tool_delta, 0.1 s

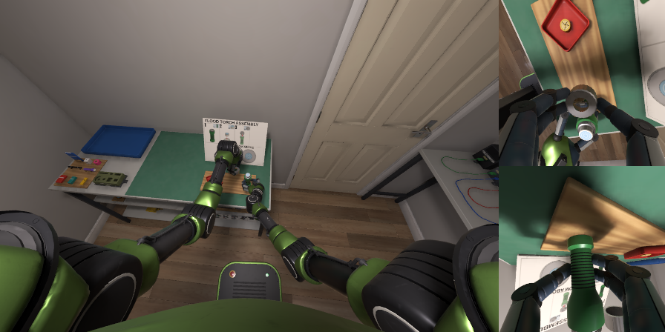R -7 911 517, -40 54 74, -88 0 -48, 24, tips 0 -21 145, 12 21 146, -12 19 146. L -81 816 543, -6 99 -12, 47 13 87, 35, tips 0 27 144, 12 -25 146, -12 -25 147. Camera 965, 0 82 57, 100 0 0

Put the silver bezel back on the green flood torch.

R500500500500500500485t500524490i500477491m500479491 L453507478500501508485t500473490i500523492m500523492
